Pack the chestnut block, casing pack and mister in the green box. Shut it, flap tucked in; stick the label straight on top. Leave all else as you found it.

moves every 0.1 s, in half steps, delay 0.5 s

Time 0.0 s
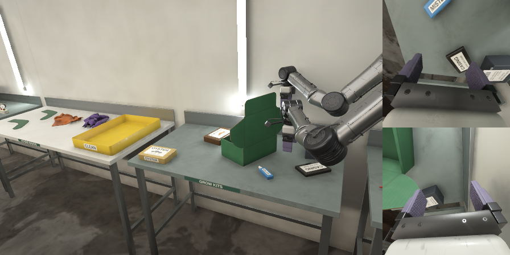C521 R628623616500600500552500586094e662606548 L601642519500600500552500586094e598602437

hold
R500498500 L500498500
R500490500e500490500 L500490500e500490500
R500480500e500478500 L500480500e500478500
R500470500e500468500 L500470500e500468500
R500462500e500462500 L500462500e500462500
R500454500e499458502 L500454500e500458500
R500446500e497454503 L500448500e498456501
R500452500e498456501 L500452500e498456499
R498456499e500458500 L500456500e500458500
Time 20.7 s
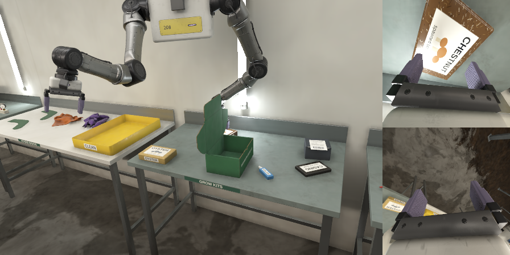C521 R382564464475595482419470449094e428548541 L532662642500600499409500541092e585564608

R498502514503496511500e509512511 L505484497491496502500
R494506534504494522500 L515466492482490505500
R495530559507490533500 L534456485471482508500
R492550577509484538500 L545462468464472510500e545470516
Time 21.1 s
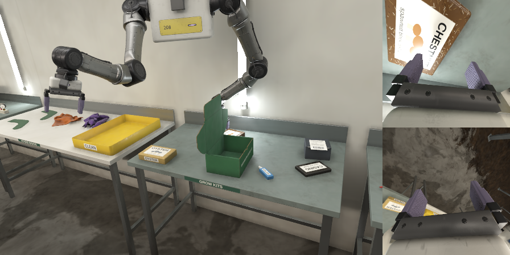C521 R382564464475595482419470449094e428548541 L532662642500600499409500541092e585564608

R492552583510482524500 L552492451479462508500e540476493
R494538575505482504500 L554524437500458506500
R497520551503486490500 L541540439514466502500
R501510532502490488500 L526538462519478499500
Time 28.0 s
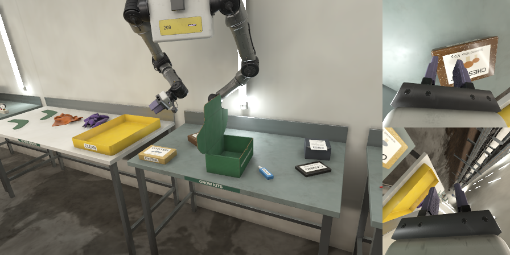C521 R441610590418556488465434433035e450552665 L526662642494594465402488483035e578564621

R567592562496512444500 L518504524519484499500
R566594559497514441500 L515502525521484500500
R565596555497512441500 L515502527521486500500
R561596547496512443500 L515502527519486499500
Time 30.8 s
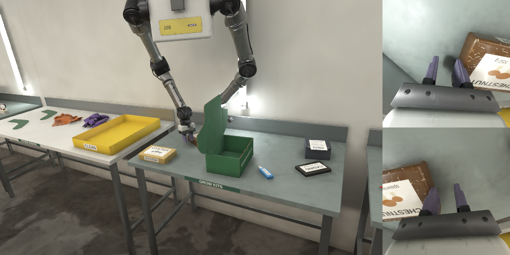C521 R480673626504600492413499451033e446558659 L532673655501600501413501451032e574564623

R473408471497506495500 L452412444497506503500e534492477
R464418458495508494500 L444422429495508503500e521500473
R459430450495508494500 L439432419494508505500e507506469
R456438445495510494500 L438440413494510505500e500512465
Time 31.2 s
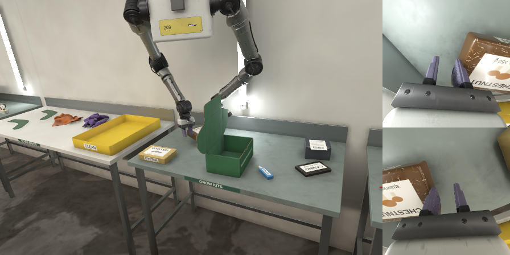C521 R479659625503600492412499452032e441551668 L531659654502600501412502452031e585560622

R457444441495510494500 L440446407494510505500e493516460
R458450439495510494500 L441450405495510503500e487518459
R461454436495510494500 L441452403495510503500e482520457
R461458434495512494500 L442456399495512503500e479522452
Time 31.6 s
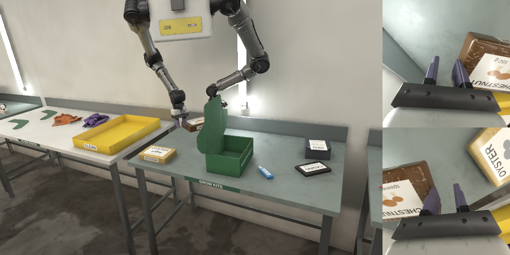C521 R469642615503599489410498457032e433546675 L523642641503600498410502457031e590559617

R464460431496512493500 L445458398497512503500e476522449
R466460431498510493500 L445458398496510505500e474520446
R469462428498510493500 L447458397496510505500e471518443
R471464429498510493500 L450460395497512503500e468518440
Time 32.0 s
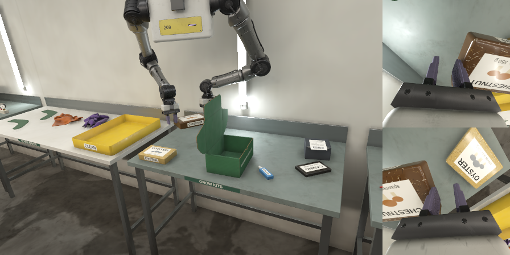C521 R457632601503599485407497464032e426547673 L513632623504600494407501464031e588563608

R474464427497510495500 L452460396497512503500e466516438
R476466426497510495500 L454460396497510503500e467514436
R481466423498510493500 L456462395499510504500e468510432
R481468423498510493500 L459462394499512504500e466506431
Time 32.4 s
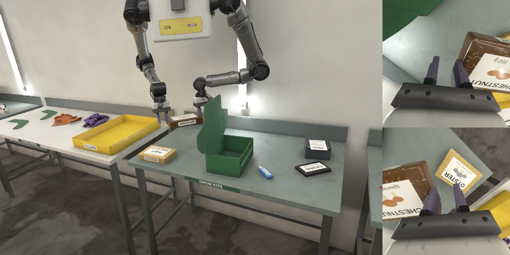C521 R447624585503598483404498473031e421553667 L504625602504600492404501472031e583567597

R484466422498510493500 L461460394499512504500e469502430
R486466423500510494500 L462462395501512504500e469498428
R489468419500510494500 L462462395501512504500e469494428
R493468419500508494500 L467462394501510504500e471490429
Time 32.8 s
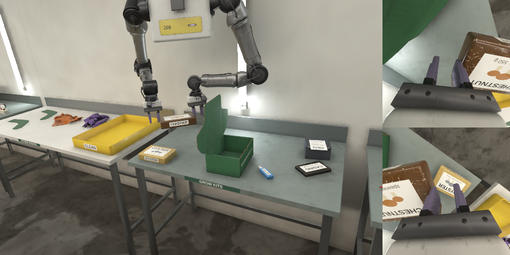C521 R438617569502598481402498481031e420560656 L497618580505599490402503480030e577569584

R497468420500508494500 L469462395501510504500e473488431
R497466420500510494500 L471462395501512504500e473484431
R499466418500510494500 L473462396501512504500e474480432
R504466418500508494500 L475462396501510504500e476478432
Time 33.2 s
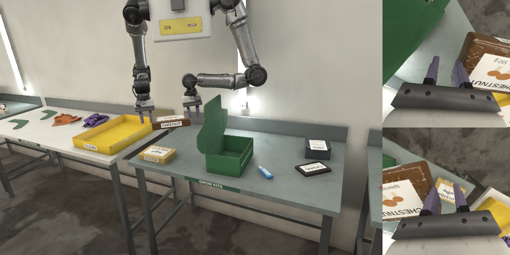C521 R432611551501598481401499490031e420568641 L492611558505599490401504489031e571569569

R506466416500508494500 L476462397503510505500
R508466417502508494500 L478460398503510505500
R511464416501508496500 L481460396503510505500
R513464416501508496500 L483462397503512505500
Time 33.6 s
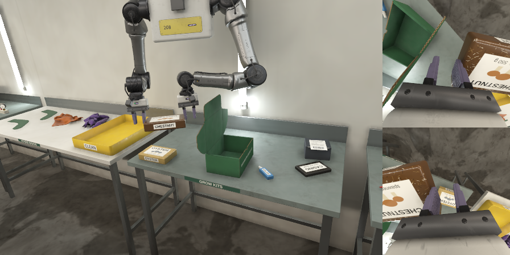C521 R428605534501598481400500498031e421573623 L488604536505599490400504497031e566565554

R516464413502506494500 L487462398505512506500
R517462413502506494500 L489460398505510506500
R521460415501508496500 L490460399505510506500e477456443
R523462415503508497500 L492462400505510506500e477454443
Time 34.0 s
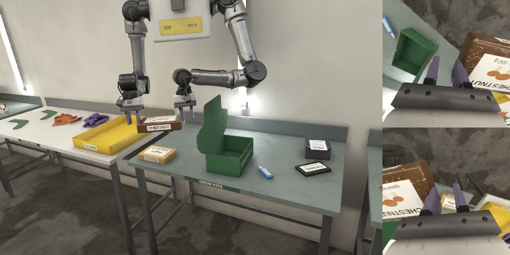C521 R427598516500599483400501506031e423575603 L486597513504600492400505504030e562559541

R528460412503506497500 L497462399505510506500
R530460413503506497500 L499460399505510506500
R534458414503506497500 L502460402505510506500
R536458415503506497500 L503460405505510506500
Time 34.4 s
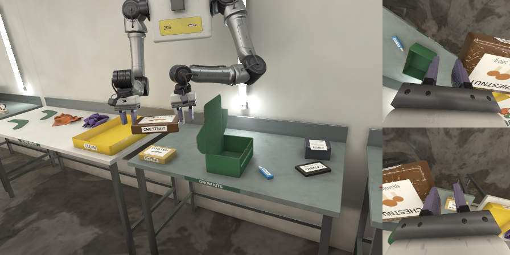C521 R427591498499599486401501513031e425571582 L487591491504600495401504511031e558551529

R537460425503506497500 L506464418505508506500
R534468441501504496500 L503470434505506506500
R527480466 L496482465
hold
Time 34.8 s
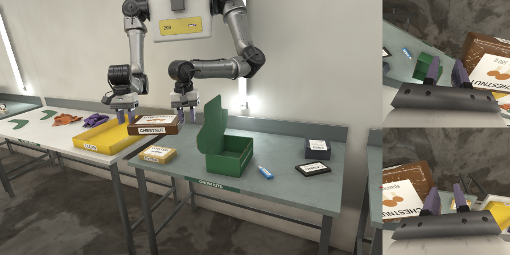C521 R430584480497599490402500520032e428564562 L489584469503600498402503518031e554541518

L486496504501502504500
hold
L484494504
hold
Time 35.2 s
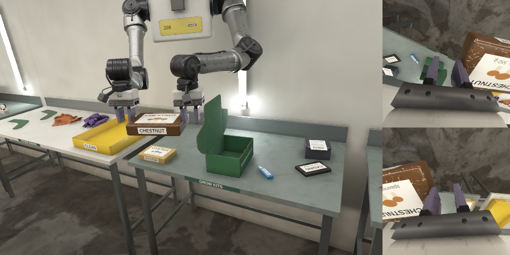C521 R435578468497600492403499524032e432555550 L493578454502600501402502522031e549533512

hold
B500501498
B502504493
B503507488
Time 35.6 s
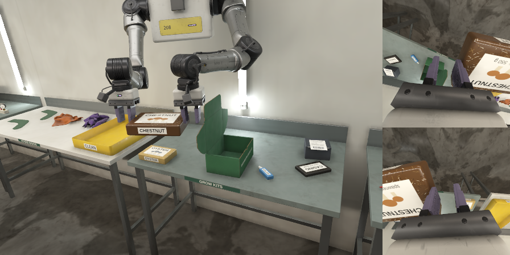C521 R435578468497600492403499524031e432555550 L493578454502600501402502522031e549533512

B504510483
B505513477
B506517472
B507520468
B507524463
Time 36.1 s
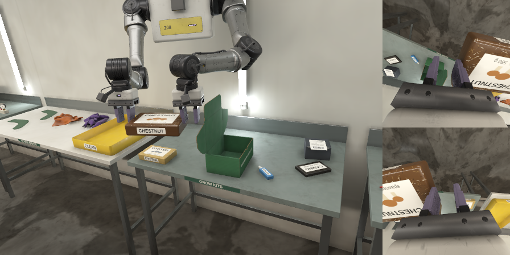C521 R433578468497600492403499525032e432555550 L491578453502600501403502524031e549533510

B508527459
B509531455
B508536450
B507540446
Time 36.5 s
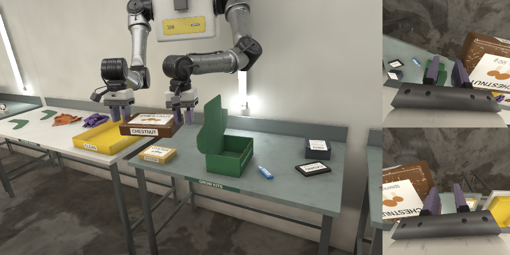C521 R429578469496600492406499533032e434555551 L485578450502600500405502532031e547533502

B506545442
B505549440
B503553436
B500556434
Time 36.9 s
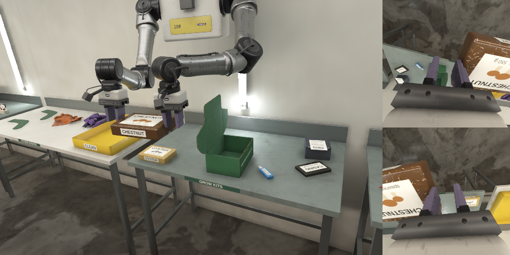C521 R423578473495600493411499546032e439555553 L476578446502600500410502544031e545533489

B498560431
B495564429
B490567427
B486569425
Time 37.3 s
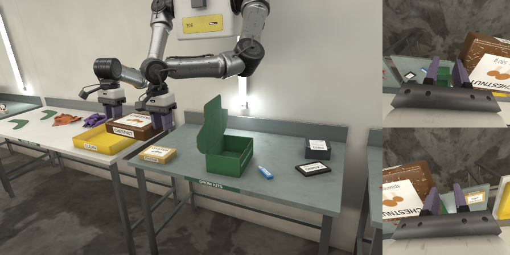C521 R420578480494600494421499561032e451555556 L468578444502600500420502560031e543533473

B482569424
B477569423
B473569423
B469568422
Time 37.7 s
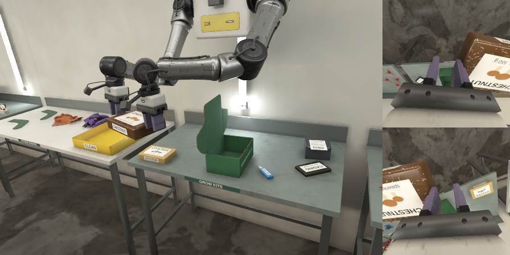C521 R424578491493600495436499577032e470555559 L462578446502600499435502576031e542533459

B465565422
B462562423
B459559424
B456555425
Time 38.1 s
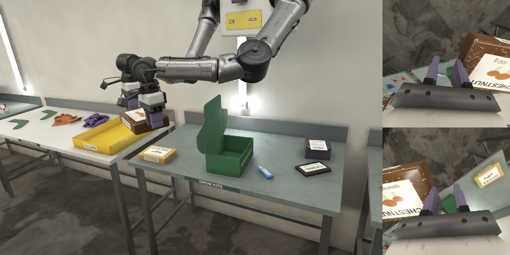C521 R436578508492600497456499590032e497555562 L463578454502600499454502589031e544533448

B454551426
B453547428
B454541431
B455537433
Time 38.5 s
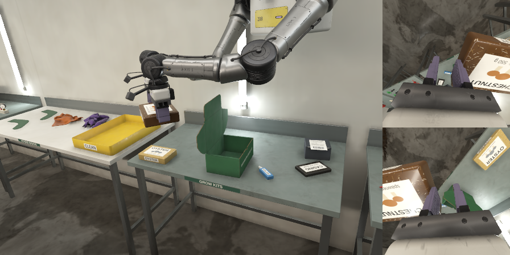C521 R456578526491600499478499597032e528555565 L470578468502600498476502597031e547533443

B456532435
B457527438
B459523442
B462520446
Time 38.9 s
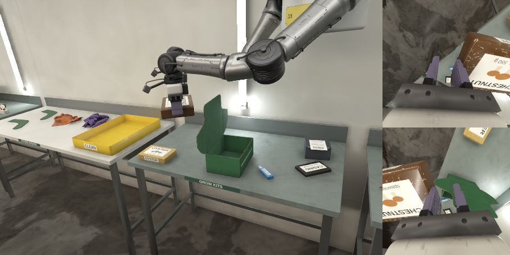C521 R482578545491600501500499600032e561555567 L483578485501600498498502600031e553533444

B466516449
B469513453
B472510458
B475508462
